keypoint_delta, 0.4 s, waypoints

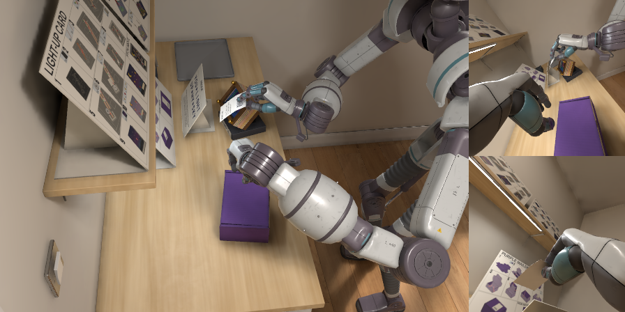R 37 1005 1260, -88 39 28, -37 -92 12, 0, tips 22 51 152, 25 68 154, 9 56 79. L 32 1025 958, -7 98 19, 36 21 -91, 26, tips 21 -35 153, 30 -81 155, 6 -81 154. Base. Camera 2063, 1 71 71, 100 -1 0

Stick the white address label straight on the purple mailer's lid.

R500500500t502506498i500496499m500500501 L500500500498500504501502496t500500500i500500500m500500500 B497561500
